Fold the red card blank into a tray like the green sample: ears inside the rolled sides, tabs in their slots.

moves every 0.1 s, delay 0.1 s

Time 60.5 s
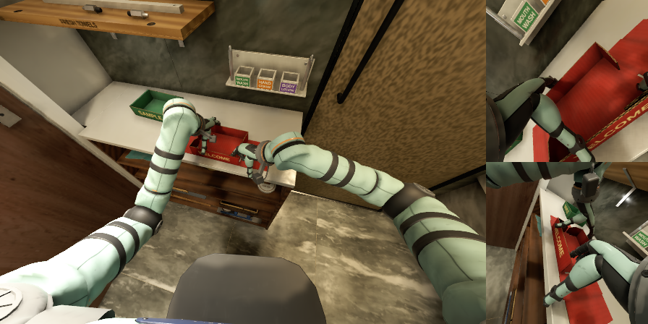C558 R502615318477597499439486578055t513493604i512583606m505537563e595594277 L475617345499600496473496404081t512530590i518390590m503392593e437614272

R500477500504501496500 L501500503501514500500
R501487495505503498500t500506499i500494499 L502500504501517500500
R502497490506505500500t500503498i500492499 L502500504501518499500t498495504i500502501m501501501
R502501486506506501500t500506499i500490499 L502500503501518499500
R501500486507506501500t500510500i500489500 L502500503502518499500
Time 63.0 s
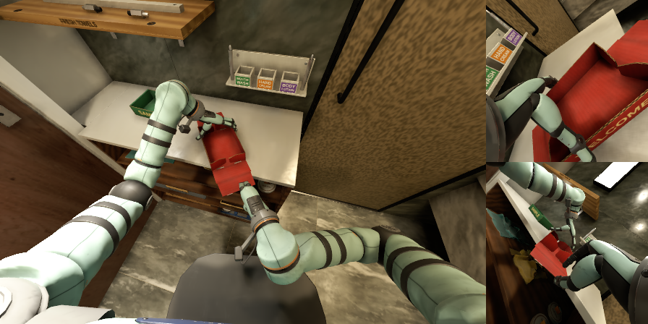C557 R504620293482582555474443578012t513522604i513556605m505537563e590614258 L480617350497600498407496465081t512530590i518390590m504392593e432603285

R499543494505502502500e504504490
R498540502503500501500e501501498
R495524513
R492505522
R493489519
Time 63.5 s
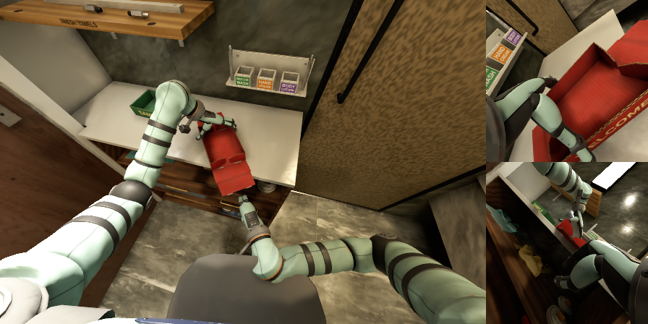C557 R502638294482577562478436573012t513522604i513556605m505537563e590616253 L480617350497600498407496465081t512530590i518390590m504392593e432603285

R495480511
R497475507e497495511
R498472507e497495511
R497472508e496496510
R496473510e494495511
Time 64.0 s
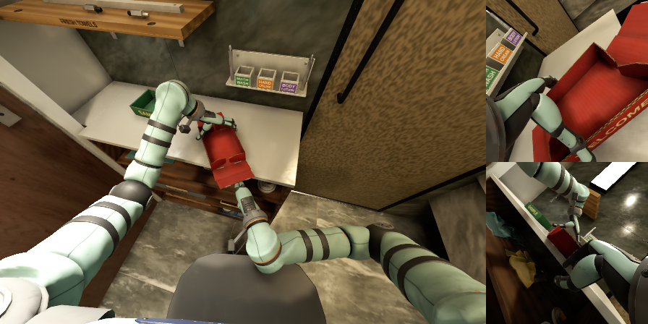C558 R499627301482577561477436574012t513522604i513556605m505537563e588614259 L480617350497600498407496465081t512530590i518390590m504392593e432603285

R495474513e493495512
R494475515e491494513
R493478517e491493514
R492480519e491491515
R492484521e491490516
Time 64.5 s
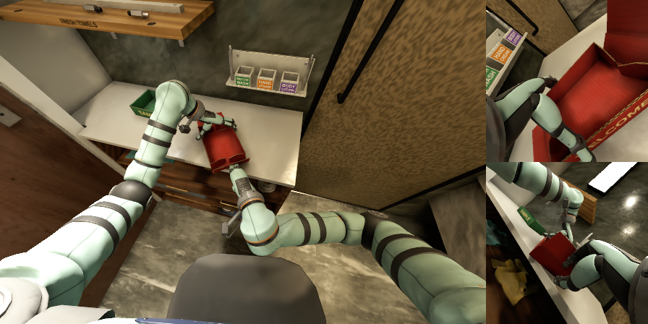C557 R496614309482577561477436574012t513522604i513556605m505537563e583611266 L480617350497600498407496465081t512530590i518390590m504392593e432603285

R491488523i500501500e492490516
R491494523e493490514
R492500520i500502500e494491511
R494504515496500499500e495494508
R496505511491500498500i500506501e494496507
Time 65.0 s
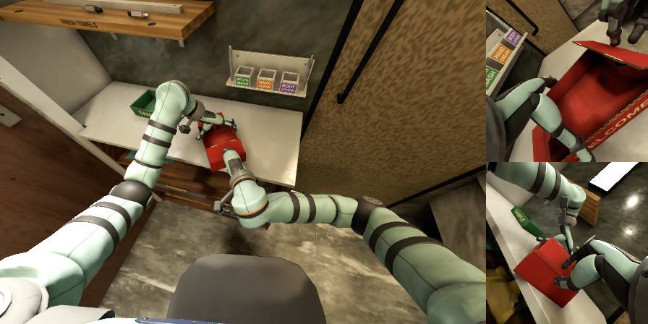C557 R492611321482578561477437574010t513522604i513553604m505537563e579606273 L480618350497600499407496465081t512530590i518390590m504392593e432603285

R498504507487500496500e492497506
R499503504484500495500e490497505
R499502503483500495500i499502500e488497505
R499502503482500494500
R499502503482500494500i499500500
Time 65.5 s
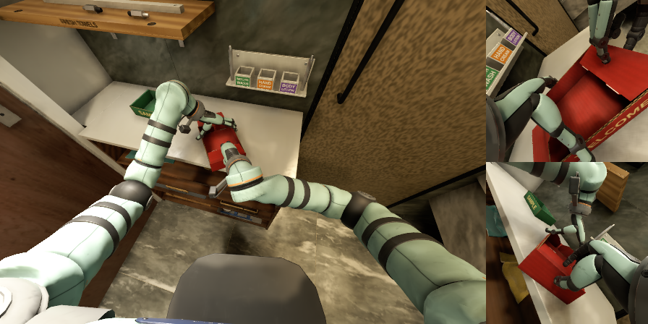C557 R491614323489592537473462588013t513522604i513559605m505537563e573605276 L480617350497600498407496465081t512530590i518389590m504392593e432603285

R499503502483500495500
R500504502484500495500e487494507 Lt500496503
R500505501485500495500i500499501e492488511
R501507498489500497500e498490509
R503509496494500498500i500498500e503495505
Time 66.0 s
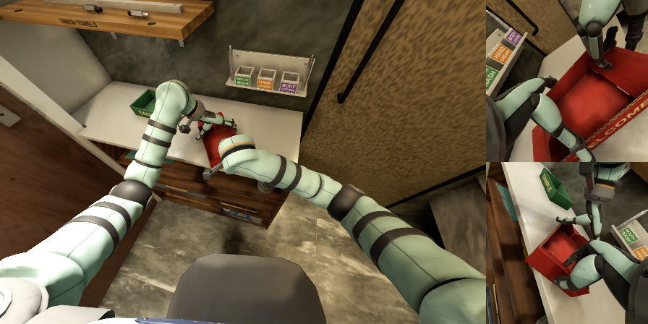C558 R491616323498600507471493595013t513522604i512559606m505537562e566602280 L480617350497600498407497465081t512530590i518389590m504392593e432603285

R502506497e503498502
R501502498499500500500i501497499
Ri501497500
hold
R501501499t500502500i500498500
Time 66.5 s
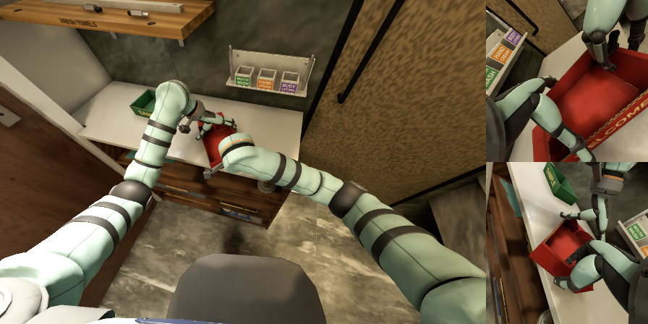C558 R491618322499600503471497596013t513522604i513558606m505537562e567600281 L480617350497600498406497465081t512530590i518389590m504392593e432603284

Rt500505500i500499499
R501500499
R501499499t500504500
Rt500504500i500499500
R501498499t500504500i500501500
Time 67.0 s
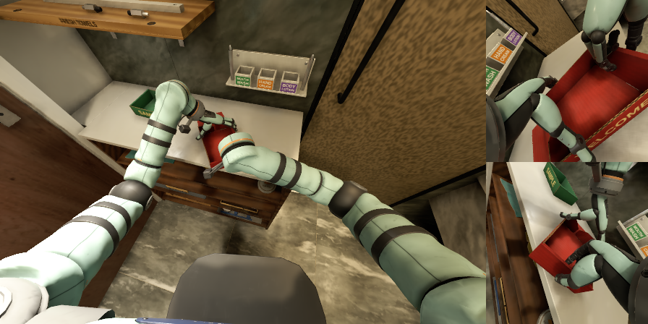C558 R491618322500600503471497596009t513527604i513559605m505537562e567600281 L480617350497600498406497465081t512530590i518389590m504392593e432603284

Rt500504500i500500501
Rt500504500i500499500
Rt500504500i500499500
Rt500503499i500493499
Rt501515494i502481495m500500498
